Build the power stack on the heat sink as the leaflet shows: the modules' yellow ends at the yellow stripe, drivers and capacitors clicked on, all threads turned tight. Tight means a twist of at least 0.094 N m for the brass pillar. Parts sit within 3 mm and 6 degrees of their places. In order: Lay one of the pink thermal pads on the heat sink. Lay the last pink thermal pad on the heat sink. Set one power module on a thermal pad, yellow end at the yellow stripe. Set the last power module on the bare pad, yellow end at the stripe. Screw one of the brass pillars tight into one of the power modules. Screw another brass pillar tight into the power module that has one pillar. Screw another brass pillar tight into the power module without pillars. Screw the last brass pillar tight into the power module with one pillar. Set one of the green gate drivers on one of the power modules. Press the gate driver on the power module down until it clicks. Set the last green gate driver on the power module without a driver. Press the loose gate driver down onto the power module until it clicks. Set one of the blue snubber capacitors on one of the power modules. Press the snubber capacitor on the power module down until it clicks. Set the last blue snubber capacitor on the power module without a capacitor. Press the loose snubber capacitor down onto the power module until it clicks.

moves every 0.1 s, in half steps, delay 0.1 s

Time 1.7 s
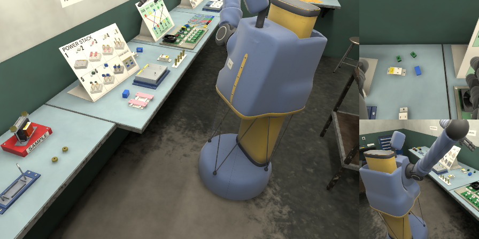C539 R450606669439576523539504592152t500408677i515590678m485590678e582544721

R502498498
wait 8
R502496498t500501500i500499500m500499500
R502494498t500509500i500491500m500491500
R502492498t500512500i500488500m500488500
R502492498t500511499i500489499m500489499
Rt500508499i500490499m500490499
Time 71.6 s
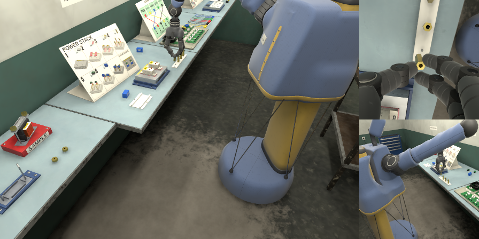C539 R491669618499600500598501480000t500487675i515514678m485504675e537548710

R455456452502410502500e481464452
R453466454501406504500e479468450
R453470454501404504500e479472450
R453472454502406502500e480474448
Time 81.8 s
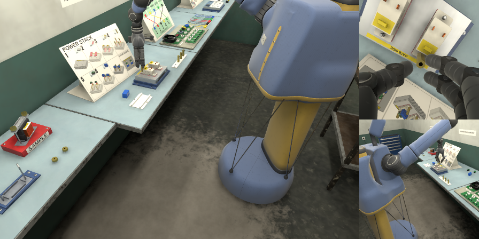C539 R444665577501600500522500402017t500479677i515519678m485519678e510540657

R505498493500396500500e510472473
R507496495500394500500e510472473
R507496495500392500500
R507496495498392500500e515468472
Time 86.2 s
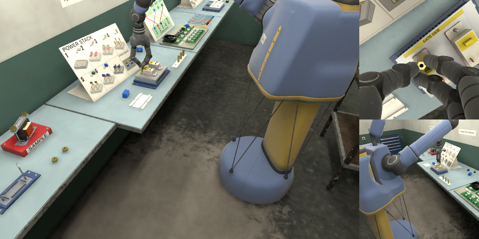C539 R446666575500600500592500539000t500489676i515515678m485501674e508544659

R496496499500604500500t500516492i500483493
R498496500500604500500
R498496500502604500500e489530508
R498496502502604500500
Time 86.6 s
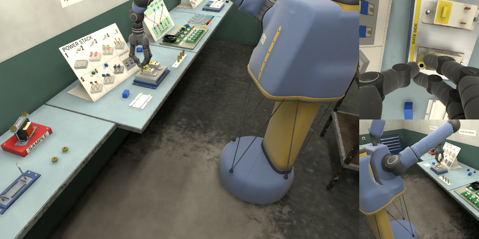C539 R445666575500600500594500466000t500489676i515515678m485501674e506551662

R498496502502604500500
R500496502500602500500e492530511
R500496502500602500500
R502496502500604502500
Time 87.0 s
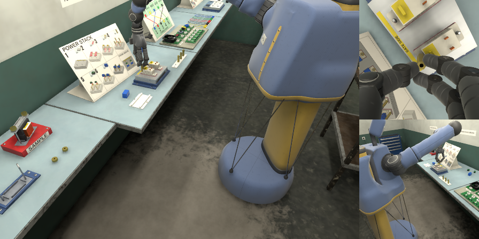C539 R445666576501600500545500411000t500489676i515515678m485501674e504557664

R502496502502604502500e494526511
R502496502502602500500
R502496500500598500500
R502496500500594500500e496518510
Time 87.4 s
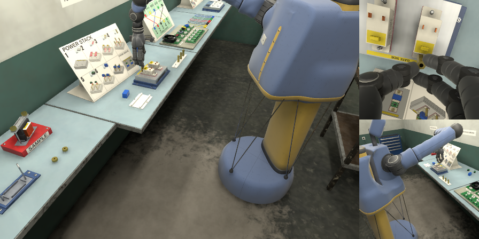C539 R445666578500600500473500404000t500489676i515514678m485501673e503562667

R504496501500592500500e504490501
R504496501502594500500e504488499
R504494499502596500500
R504496499500590500500e497508504
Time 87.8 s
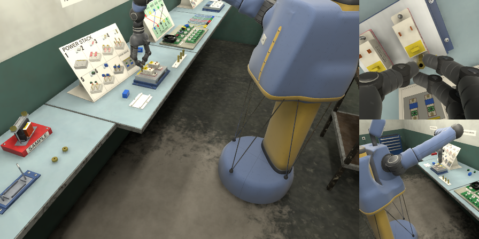C539 R446666578501600500424500435000t500489676i515514678m485501673e504562668

R502496498500574502500e505482497
R502496498500552502500e509466491
R500496498500526500500
R500496498500508500500
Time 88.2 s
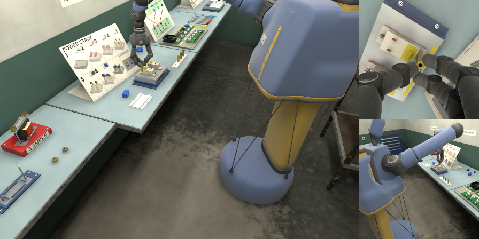C539 R447666578500600500401500489000t500488676i515513678m485501673e505559668

hold
hold
R502496498500500500500
hold
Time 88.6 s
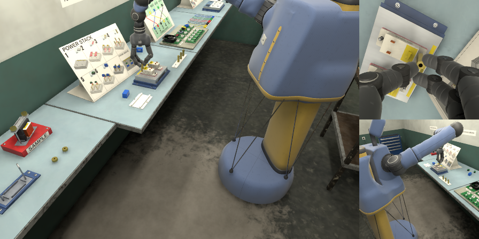C539 R447666578500600499400500496000t500488676i515514678m485501673e505559668

hold
hold
R502496498500500500500
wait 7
R500496498500496500500t500515493i500485493m500497499e501494494
R498494500502492500500t500507497i500493497m500499499e502484488
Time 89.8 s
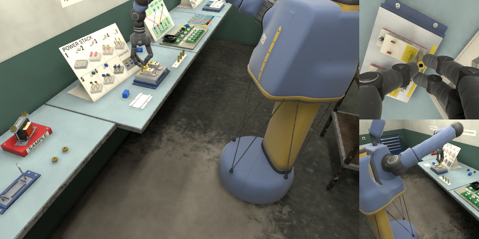C539 R447666578500600499400500496000t500488676i515514678m485501673e505559668

R498492500502490500500t500499500i500501500m500501500e504478486
R498494500500488500500t500498500i500502500m500502500e504480490
R498494500500476500500t500498499i500503500m500503500
R498494500500462502500t500498499i500504500m500504500e498502498
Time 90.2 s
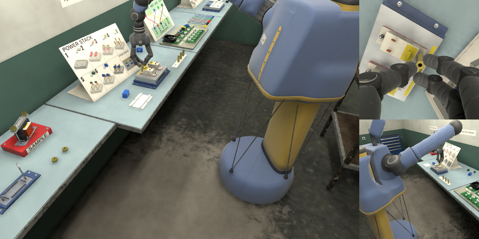C539 R446666578501600500401501490000t500485677i515515678m485501673e506554666

R499496496500436502500t500495500i500505500m500510502
R498498498500414500500t500495500i500502500m500512503
R497496495500402500500m500511504e502480484
R497498493500400500500t500499500m500508503
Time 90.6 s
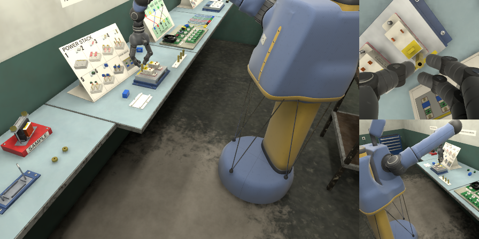C539 R445665578500600500414500449012t500481676i515520678m485510675e506552665

R499496492500398500500e505476481
R499498494500396500500e505476479
R499496494500396500500
R501496492500396500500m500501500e506474477
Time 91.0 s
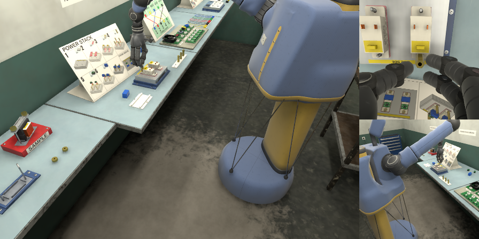C539 R445665577500600500471500404016t500480676i515519678m485518678e508547661

R501496492498394500500e508470475
R503498492498394500500e510470477
R505496493500394502500e508472475
R505496493500396502500e508474475
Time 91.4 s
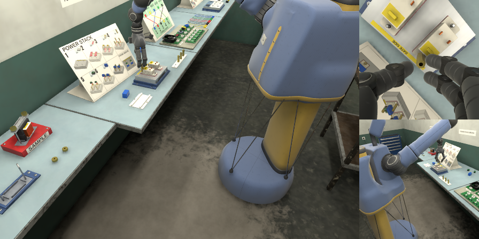C539 R444665576501600500536500407017t500480676i515519678m485519678e510540656

R505496493500396500500e510472475
R507498493500394500500e510472473
R509496495500394500500e512470474
R511496498498394500500e514470476
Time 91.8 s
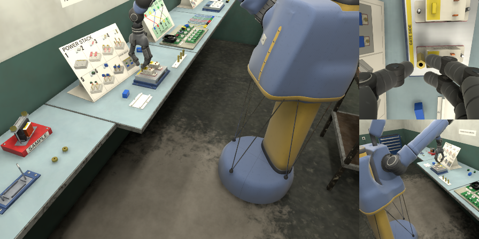C539 R445665575500600500594500467017t500480676i515519678m485519678e512533651

R511496498498392500500e516470474
R508496499498392502500e517470472
R508496499500390502500
R508496501500390500500
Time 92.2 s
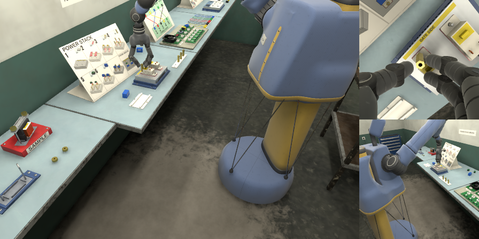C539 R447665575500600500591500542017t500480676i515519678m485519678e517525645

R508498503500394500500
R506498503498398500500
R505496505498402500500e503494494
R505496505500402500500e497504506
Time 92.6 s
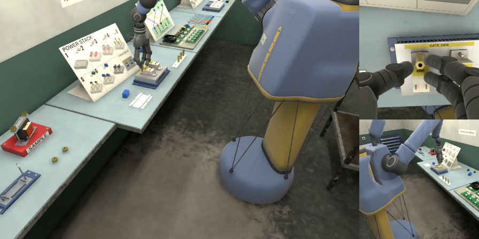C539 R448665575500600500544500590017t500480676i515519678m485519678e520519640

R503498505500404500500e494508509
R501498504500404500500e495508505
R501498504500408500500e493510509
R502498502500422500500e487520518
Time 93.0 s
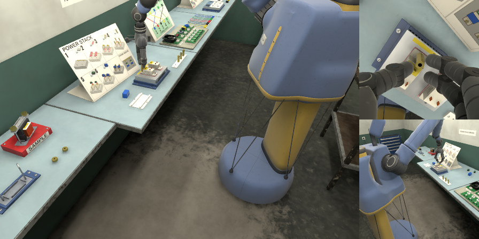C539 R448665577500600500467500594017t500480676i515519678m485519678e520519641

R502498502500444500500e484526526
R500498500500470500500
hold
hold
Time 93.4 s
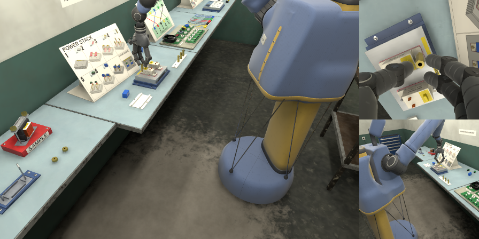C539 R448665578500600500431500572017t500480676i515519678m485519678e519522645

hold
R502498498500504500500t500504500i500495500m500496500e492516513
R502498500500506500500e487522520
R502498500500508500500t500504500i500495500m500496500e487524520
